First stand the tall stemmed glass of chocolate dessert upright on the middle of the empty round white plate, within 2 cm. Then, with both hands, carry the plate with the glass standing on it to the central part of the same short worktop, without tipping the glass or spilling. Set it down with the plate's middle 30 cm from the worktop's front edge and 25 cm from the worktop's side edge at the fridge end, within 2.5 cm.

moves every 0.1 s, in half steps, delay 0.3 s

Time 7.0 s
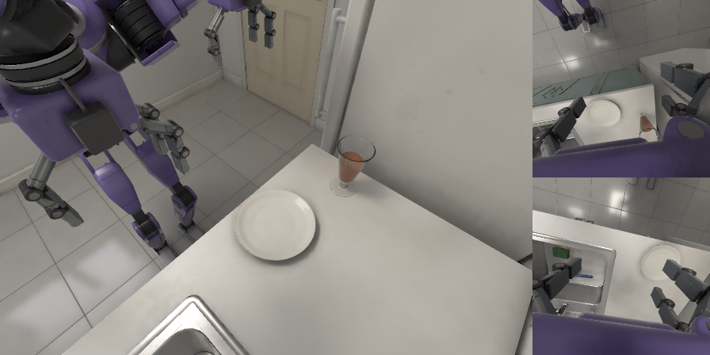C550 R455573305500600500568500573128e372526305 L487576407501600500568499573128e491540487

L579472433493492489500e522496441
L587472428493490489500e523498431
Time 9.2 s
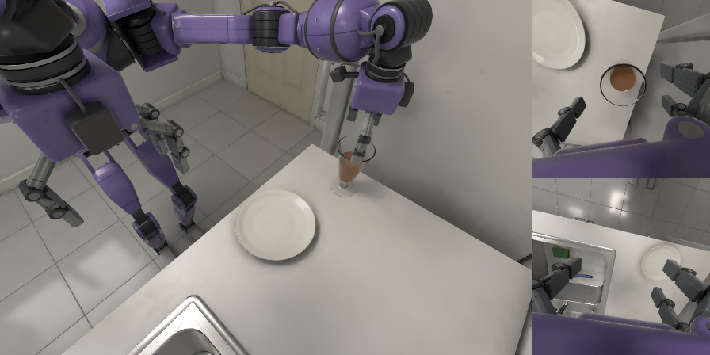C550 R455573305500600500568500573128e372526305 L554606364500600500531500595128e505571426

L500534502e504508516
L502542502
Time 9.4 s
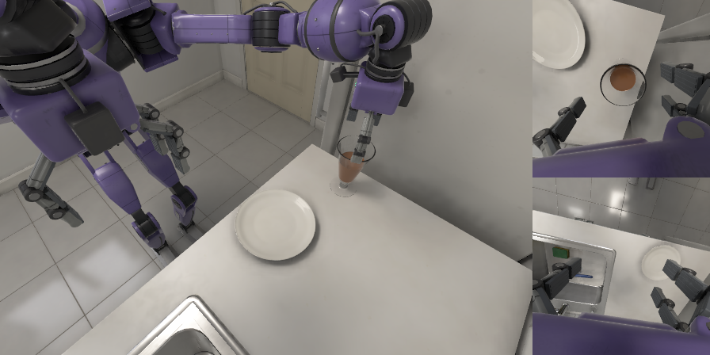C550 R455573304500600500568500573128e372526305 L554606364500600500531500595128e505571426

L502536502
L502526502
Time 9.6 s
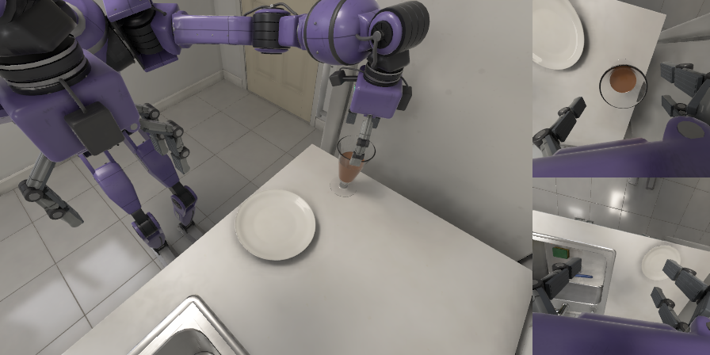C550 R455573305500600500568500573128e372526305 L554609363500600500531500595127e505572427

L500512502
hold
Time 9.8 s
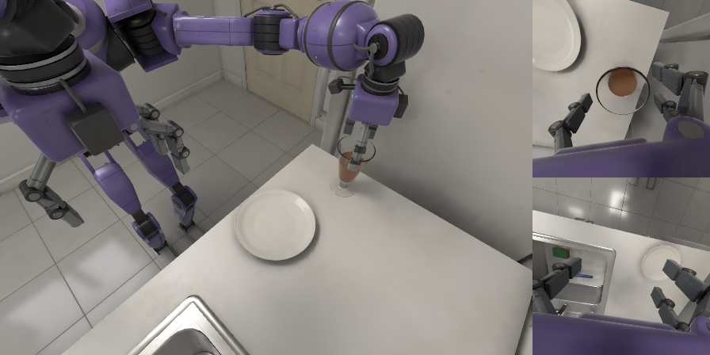C550 R455573305500600500568500573128e372526305 L555614364500600500531500595109e506574429

hold
L500500498500500500466
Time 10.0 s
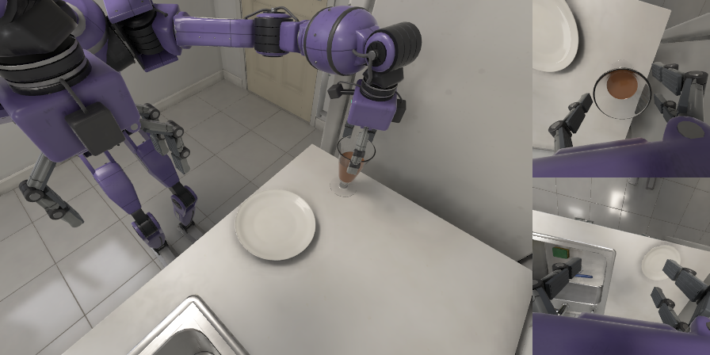C550 R455573304500600500568500573128e372526305 L555616364500600500531500595109e506574429

hold
hold
hold
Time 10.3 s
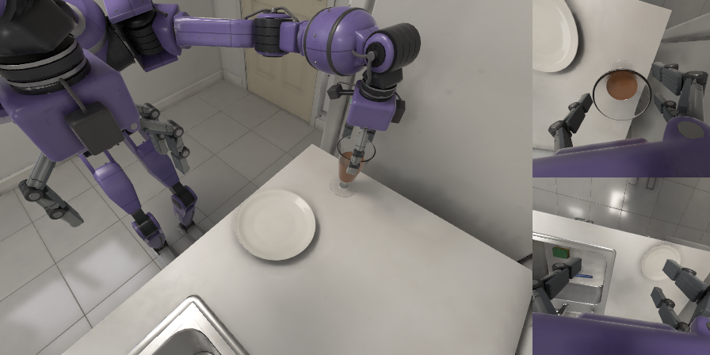C550 R455573305500600500568500573128e372526305 L555616364500600500531500595109e506575430

hold
hold
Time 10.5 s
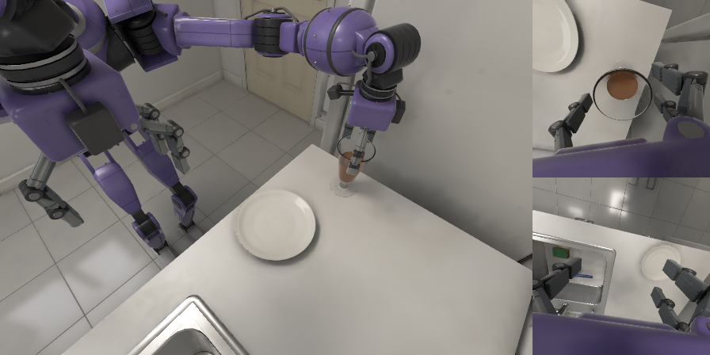C550 R455573305500600500568500573128e372526305 L555616364500600500531500595106e506575429

L500498500
L500490500
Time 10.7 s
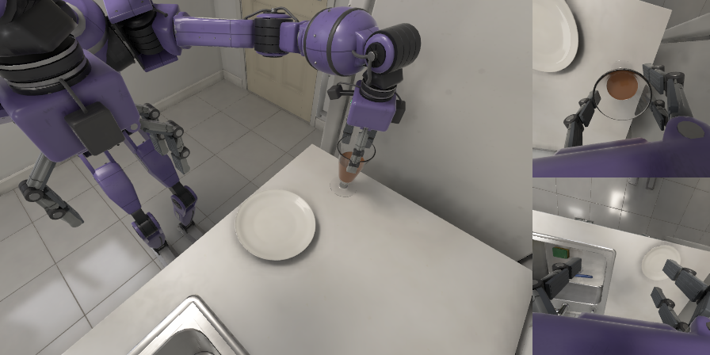C550 R455573305500600500568500573128e372526305 L555616364500600500531500595083e506575429

L500480500
L500466500
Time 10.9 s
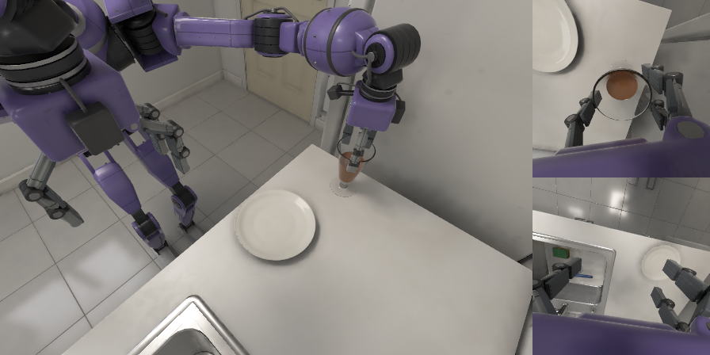C550 R455573305500600500568500573128e372526305 L555616364500600500531500595082e506575429

L498458500
L498460500
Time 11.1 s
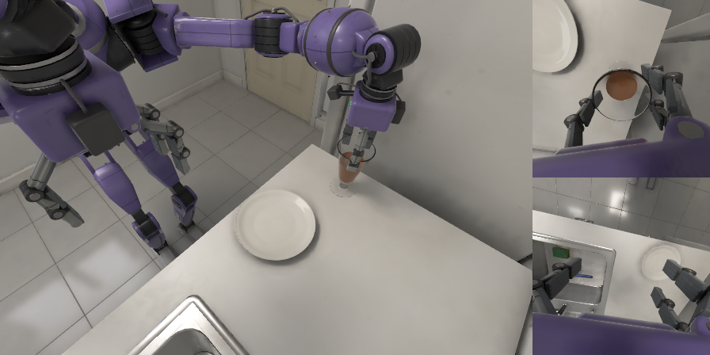C550 R455573304500600500568500573128e372526305 L555616364500600500531500595082e506574429

L500472500
L500486500
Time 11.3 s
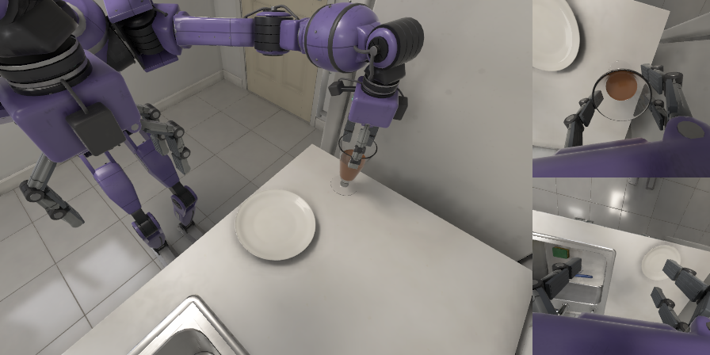C550 R455573305500600500568500573128e372526305 L555611364500600500531500595081e505571428

hold
hold
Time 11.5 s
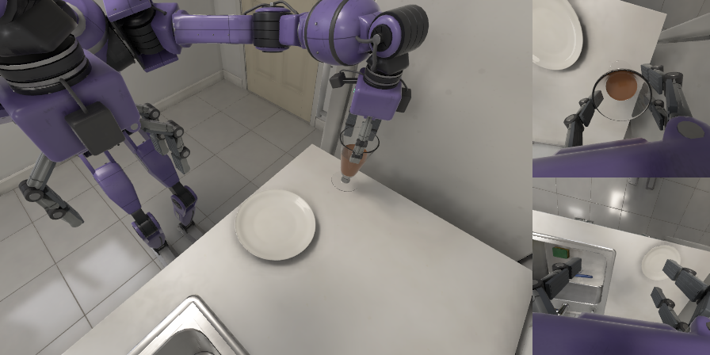C550 R455573304500600500568500573128e372526305 L555608364500600500531500595081e505570428

L491496495
L481496490e500498504
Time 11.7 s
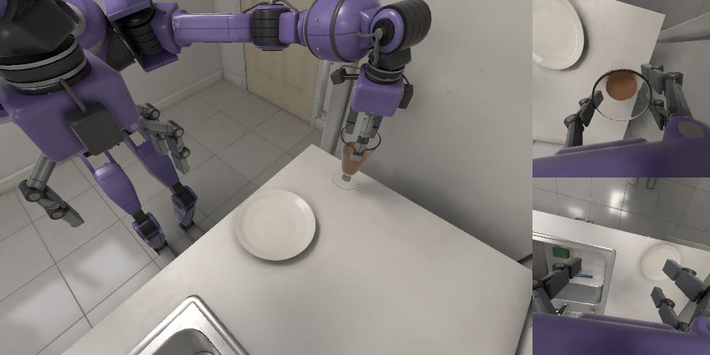C550 R455573304500600500568500573128e372526305 L555607364500600500531500595081e505570427

L468498481e501496506
L457500472e500492504
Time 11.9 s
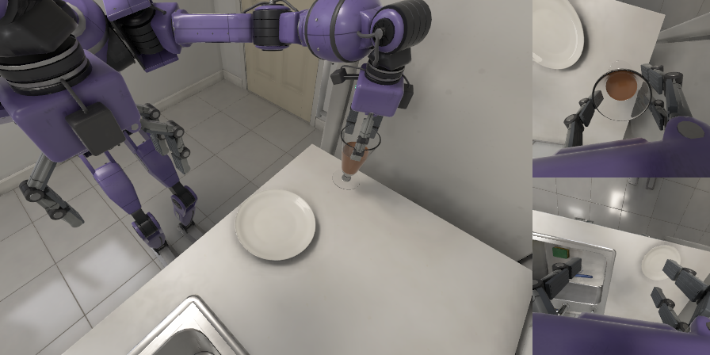C550 R455573304500600500568500573128e372526305 L555607364500600500531500595081e505570427

L442500462e500486498
L429500455e499492492
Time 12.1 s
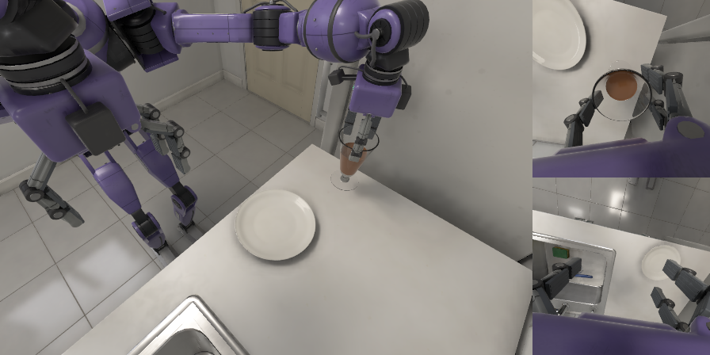C550 R455573304500600500568500573128e372526305 L553607363500600500531500595081e505570428

L422498450e497500486
L422502450e496494480
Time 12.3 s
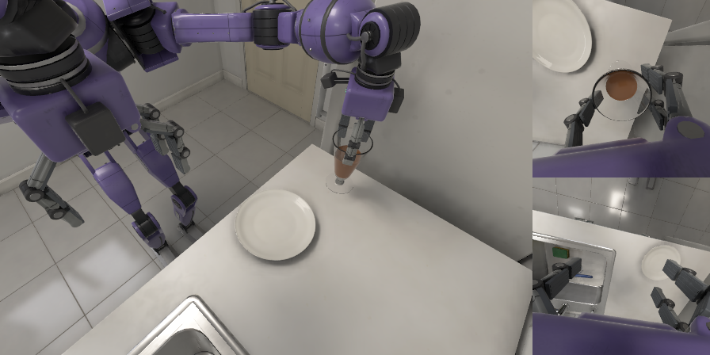C550 R455573305500600500568500573128e372526305 L548607360500600500531500595081e505569428

L422502450e494486479
L422500450e491492477
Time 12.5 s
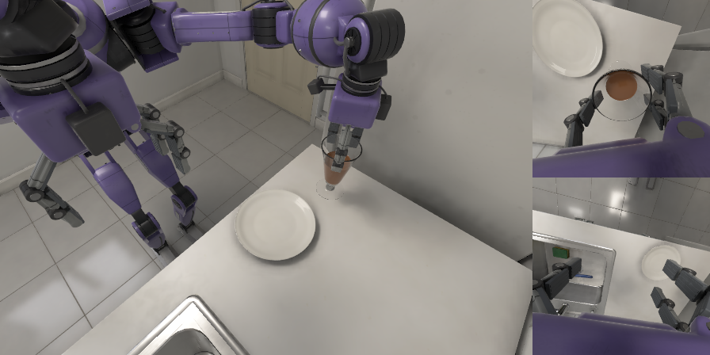C550 R455573304500600500568500573128e372526305 L541608355500600500531500595081e505568428

L422496450
L427502454
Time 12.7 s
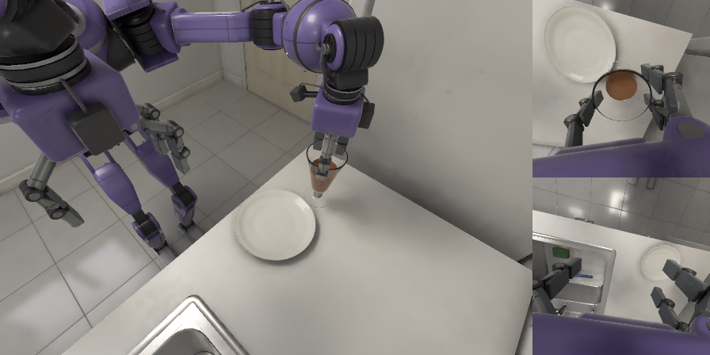C550 R455573305500600500568500573128e372526305 L532608349500600500531500595081e505568426

L439500460
L450498469
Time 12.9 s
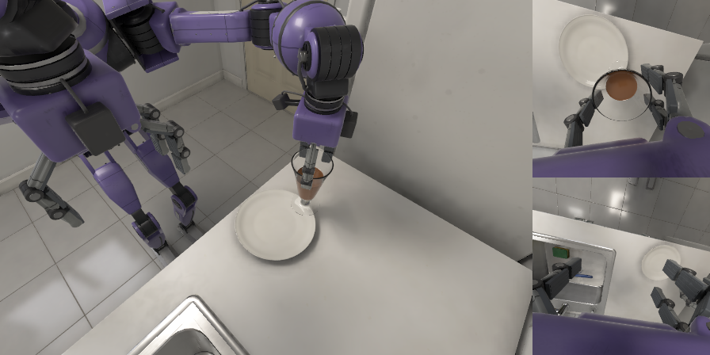C550 R455572304500600500568500573128e372526305 L521609342500600500531500595081e503567421

L465498478
L478498486
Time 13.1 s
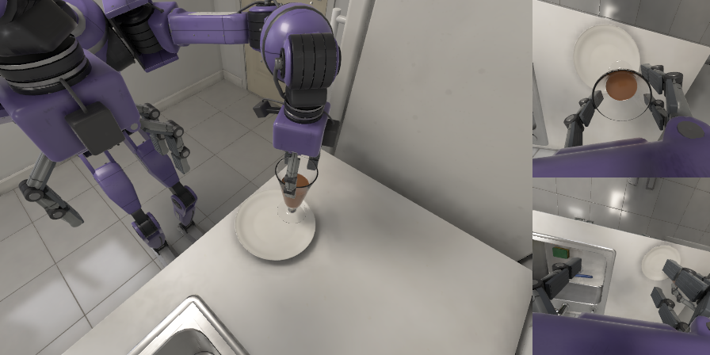C550 R455573305500600500568500573128e372526305 L515609339500600500531500595081e503567420

L489498493
hold
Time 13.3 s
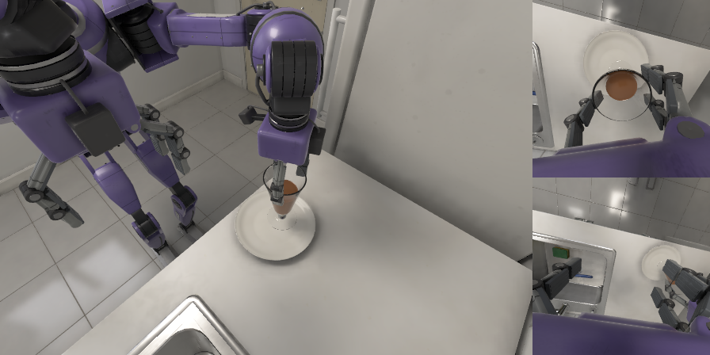C550 R455573304500600500568500573128e372526305 L509609335500600500531500595081e502567417

hold
L498502500
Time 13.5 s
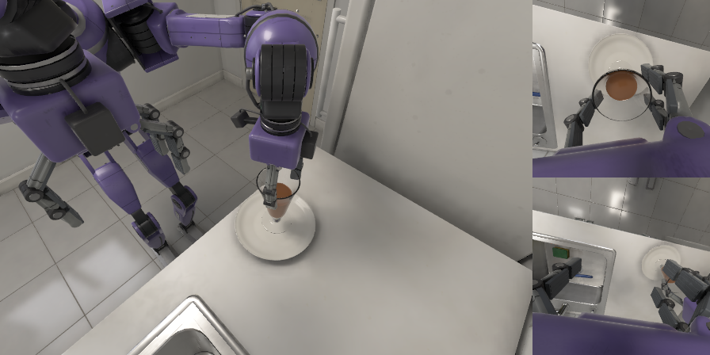C550 R455573304500600500568500573128e372526305 L506609333500600500531500595081e501568415

L498510500
L498516498
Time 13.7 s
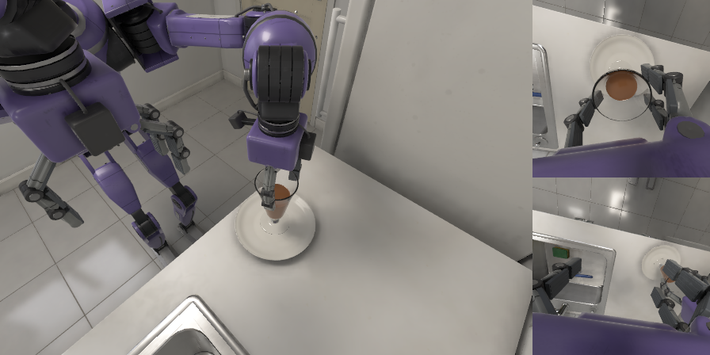C550 R455573304500600500568500573128e372526305 L506609333500600500531500595081e501568415

L498516498
L498512498
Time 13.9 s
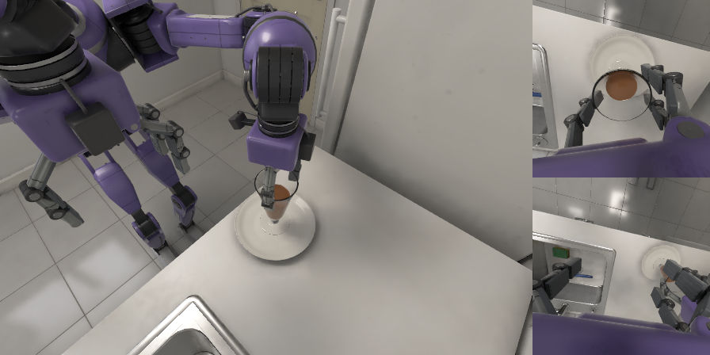C550 R455573304500600500568500573128e372526305 L506610333500600500531500595081e501568415

L498510500500500500520
hold
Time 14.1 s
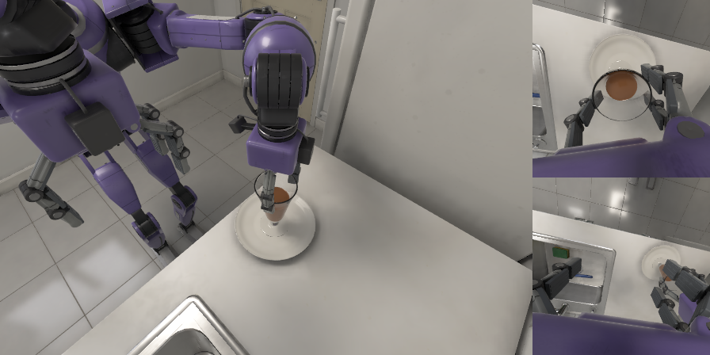C550 R455573304500600500568500573128e372526305 L506612333500600500531500595081e501569415

L500500502
hold
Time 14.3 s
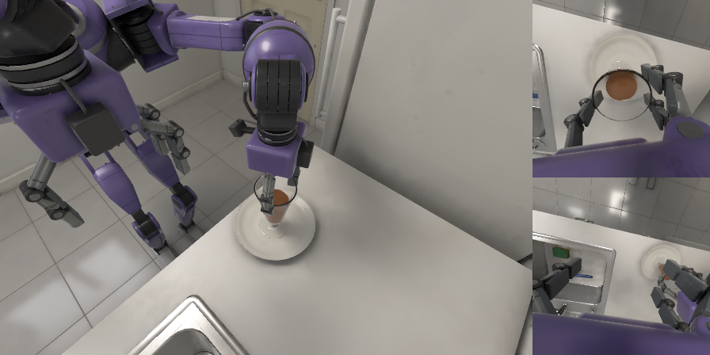C550 R455573304500600500568500573128e372526305 L506614332500600500531500595081e501570415

L500500500
hold
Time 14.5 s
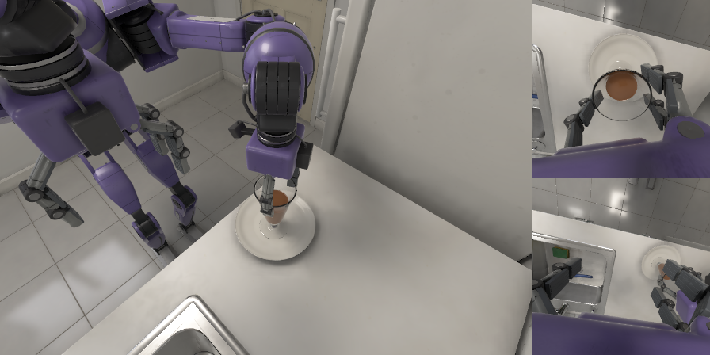C550 R455573304500600500568500573128e372526305 L506615332500600500531500595082e501570415

hold
hold
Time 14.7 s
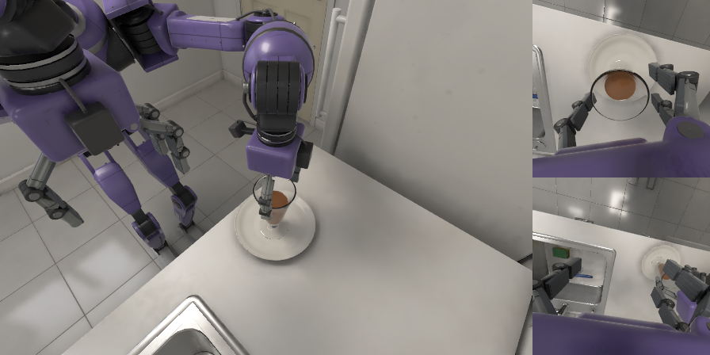C550 R455573305500600500568500573128e372526305 L506614333500600500531500595103e501570415

R502508502502502498460 L500488500
R507518505503504494460 L500472502
R509532507507506489460 L498452504e496468504
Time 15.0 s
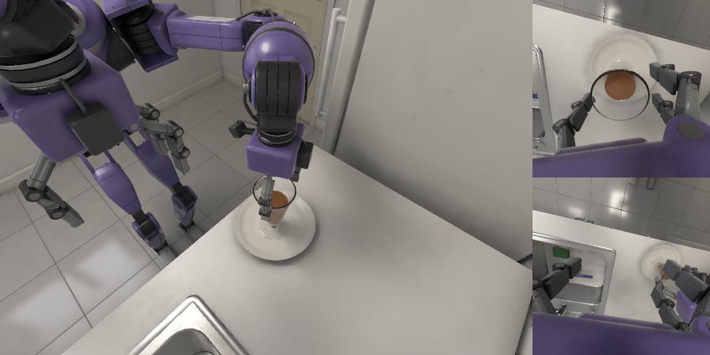C550 R455573304500600500568500573128e372526305 L506614332500600500531500595103e501570415

R513546511510508485500 L498440514498498500500e500450518
R518560514514510480460 L494454541486492500500e519468568
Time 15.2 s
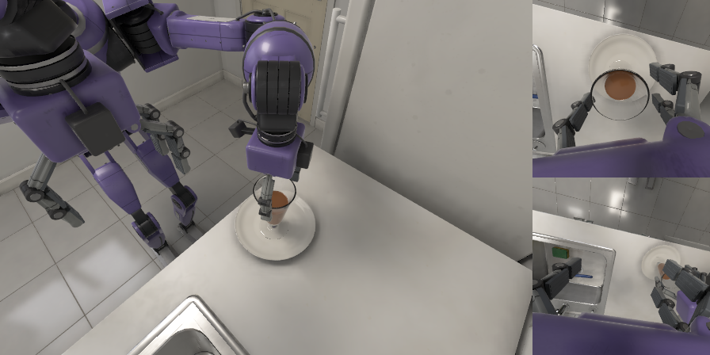C550 R455573305501600500568499573128e372526305 L506614332500600500531500595103e501570415

R520570518518512478460e469542473 L490484574474488503460e535500623
R524568520518512476460e463532476 L491492587468486503460
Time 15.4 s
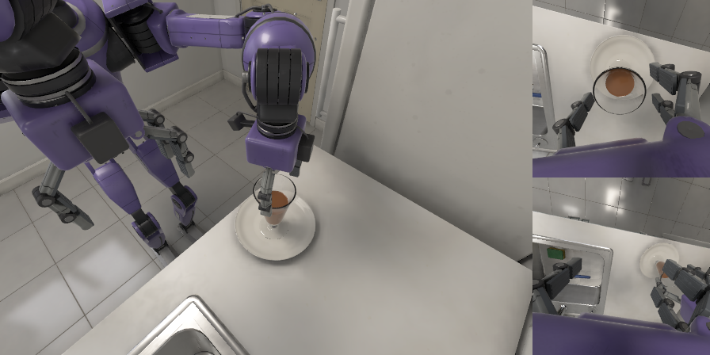C550 R456577305504600503570495571123e370527303 L506609333500600500531500595103e501567415

R526568521517512474460 L491494587468486503460
R520578518518512476460 L487508586470486505460
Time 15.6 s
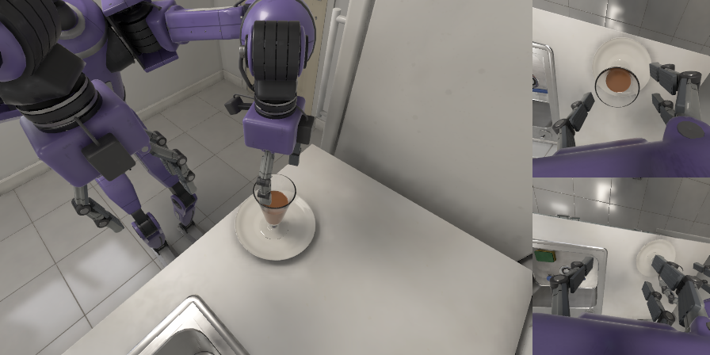C550 R458584307512599507572486568089e368532301 L505603337500600495528504596103e503562422

R522574514518512476460 L488510580468486505460
R524574516518514476466 L493528565468486505460
